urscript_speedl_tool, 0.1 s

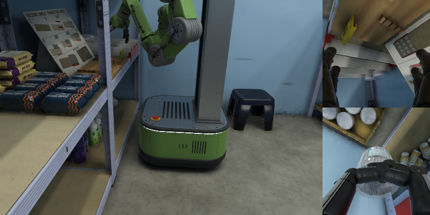R -10 337 1757, -15 99 8, -85 -8 -52, 0, tips 18 27 96, 18 -4 119, -18 49 147, -18 -50 147. L -248 207 1420, -43 78 46, -83 -13 -55, 126, tips 18 74 147, 18 -74 147, -18 -74 147, -18 74 147. Base. Camera 817, 1 39 92, 100 -3 0

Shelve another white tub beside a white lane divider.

speedl(in_tool([-0.135, 0.044, -0.144, -0.29, -0.83, -1.08]), a=5) # right
rq_move(255) # right
set_thumb([0.000, 0.000, 0.000]) # right
set_index([0.000, 0.000, 0.000]) # right
set_middle([0.000, 0.000, 0.000]) # right
set_ring([0.000, 0.000, 0.000]) # right
speedl(in_tool([0.000, 0.000, 0.000, 0.00, 0.00, 0.00]), a=5) # left
rq_move(0) # left
set_thumb([0.000, 0.000, 0.000]) # left
set_index([0.000, 0.000, 0.000]) # left
set_middle([0.000, 0.000, 0.000]) # left
set_ring([0.000, 0.000, 0.000]) # left
set_base([0.000, 0.000, 0.00])
